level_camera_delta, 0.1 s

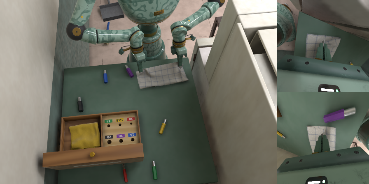R -14 1170 815, 11 93 -35, -33 36 87, 2. L 209 1175 857, 12 94 -33, 21 -35 -91, 2. Base. Camera 2086, -2 87 50, 100 2 0

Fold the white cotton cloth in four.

R496517519489501498498 L497518520489500498498 B500500500
